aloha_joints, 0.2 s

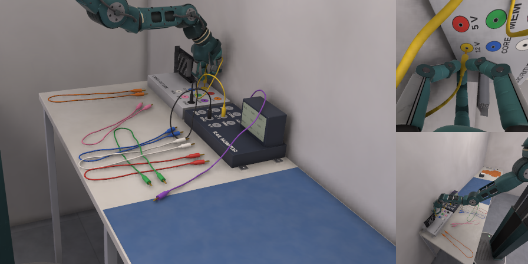R joints 12 39 49 -21 -48 -107, 687 -108 87, 38 25 -89, -42 90 7, 7, tips 0 -11 152, 13 8 152, -8 5 152. Torso joints 779. Base. Camera -589 -1072 677, 71 54 -45, 63 -77 6
[0.204, 0.672, 0.848, -0.372, -0.843, -1.874, 0.05, 0.000, -0.011, 0.152, 0.013, 0.008, 0.152, -0.008, 0.005, 0.152, 0.779, 0.000, 0.000, 0.000]

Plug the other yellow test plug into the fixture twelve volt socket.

[0.204, 0.676, 0.829, -0.377, -0.829, -1.866, 0.00, 0.000, 0.000, 0.147, 0.000, 0.001, 0.145, 0.004, -0.002, 0.144, 0.779, 0.000, 0.000, 0.000]
